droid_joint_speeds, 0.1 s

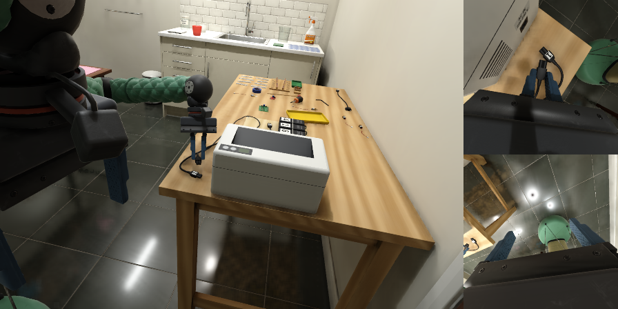R joints 110 22 -85 105 -69 97 -95, 636 83 282, 0 0 -100, 0 -100 0, 110. L joints -46 68 57 123 99 -87 -42, 488 602 45, 23 -37 -90, -84 -53 0, 19. Torso joints 495. Base. Camera 841 -38 493, -30 81 -51, 91 40 9

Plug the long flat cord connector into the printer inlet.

[0.00, 0.00, 0.00, 0.00, 0.00, 0.00, 0.00, 0.00, -0.14, 0.00, 0.10, 0.20, -0.29, 0.21, 0.82, 1.00, -0.001, 0.000, 0.000, 0.00]
